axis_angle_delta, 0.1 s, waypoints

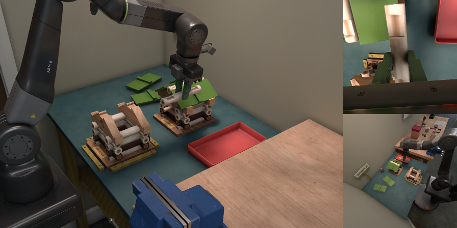R 568 -91 187, 1 19 -98, -2 -98 -19, 25. Base. Camera -93 -884 743, 52 67 -52, 79 -62 -1

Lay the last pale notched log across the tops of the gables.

position: -8.3 4.3 1.6; rotation: 0.12 -0.08 0.99 1.1; gripper: 0.0
base: 0.0 0.0 0.0
